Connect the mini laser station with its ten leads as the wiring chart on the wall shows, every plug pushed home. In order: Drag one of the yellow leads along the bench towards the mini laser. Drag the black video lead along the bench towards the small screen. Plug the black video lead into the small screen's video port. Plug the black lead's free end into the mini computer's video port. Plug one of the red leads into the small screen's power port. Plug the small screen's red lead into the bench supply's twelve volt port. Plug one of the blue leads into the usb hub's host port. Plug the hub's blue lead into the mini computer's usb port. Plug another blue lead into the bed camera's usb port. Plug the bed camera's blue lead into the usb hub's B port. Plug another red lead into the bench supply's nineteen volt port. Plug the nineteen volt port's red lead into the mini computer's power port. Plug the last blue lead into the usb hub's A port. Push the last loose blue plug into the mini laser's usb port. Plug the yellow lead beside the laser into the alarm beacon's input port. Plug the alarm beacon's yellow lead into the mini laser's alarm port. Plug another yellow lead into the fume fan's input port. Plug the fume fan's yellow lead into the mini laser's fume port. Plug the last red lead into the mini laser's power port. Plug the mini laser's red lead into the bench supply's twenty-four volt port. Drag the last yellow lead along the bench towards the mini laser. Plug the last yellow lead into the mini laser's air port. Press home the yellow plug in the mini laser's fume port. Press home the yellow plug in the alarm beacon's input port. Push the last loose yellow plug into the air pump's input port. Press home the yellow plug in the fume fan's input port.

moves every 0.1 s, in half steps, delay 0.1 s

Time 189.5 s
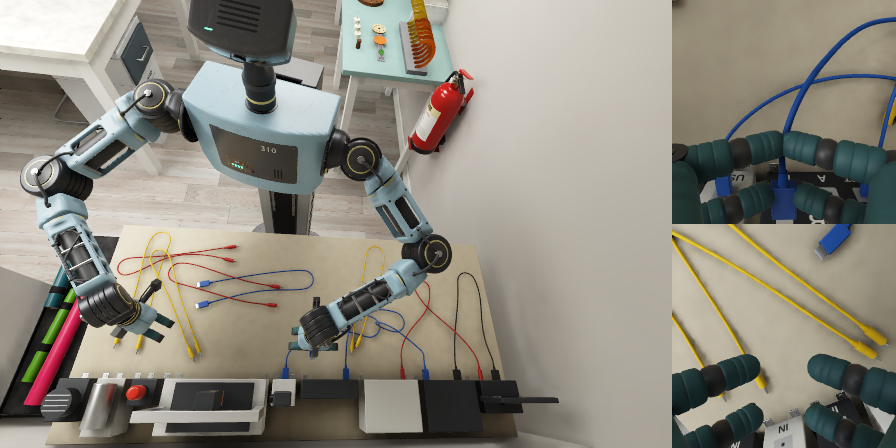C562 R404722285500600501590500457026t519479609i519521609m481521609r481479609e364658350 L509725275500600497600500499000t519505608i519494608m481487607r481513607e573665320

hold
hold
L500520491
L501540479
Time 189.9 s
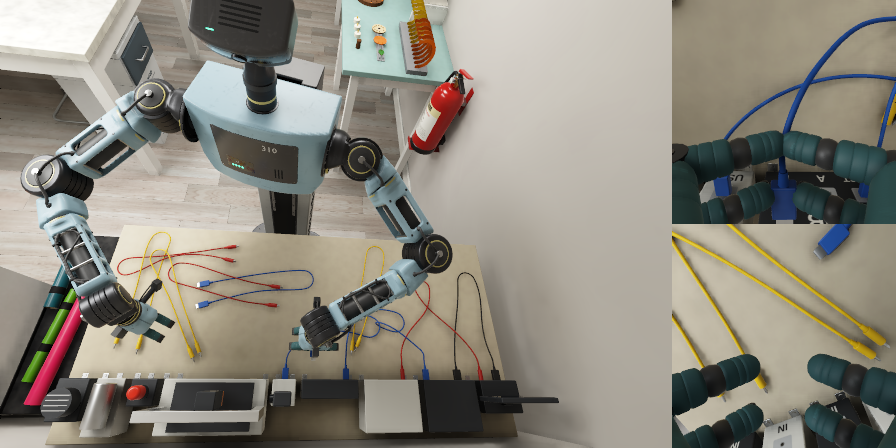C562 R404722285500600501590500457026t519479609i519521609m481521609r481479609e364658350 L510726274500600497600500500000t519505608i519494608m481487607r481513607e573666320

L503562470
L503568465
L505564469
L504550476
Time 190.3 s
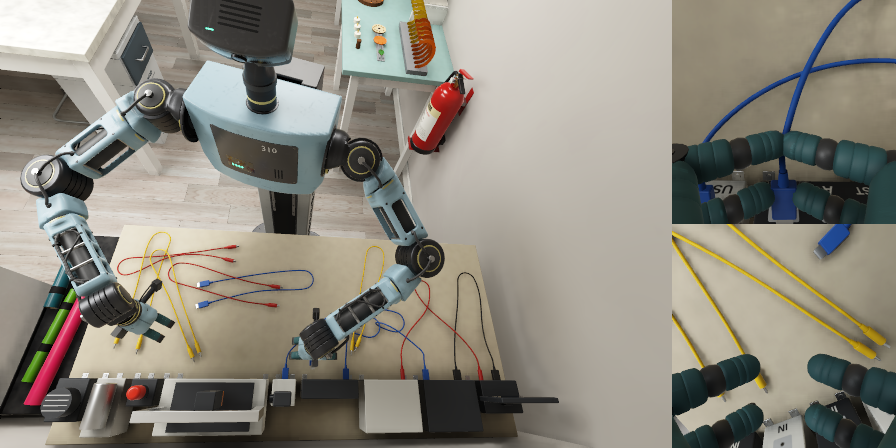C562 R404722285500600501590500457026t519479609i519521609m481521609r481479609e364658350 L510737269500600498600500500000t519505608i519494608m481487607r481513607e568670318

L502530486
hold
hold
L501500502
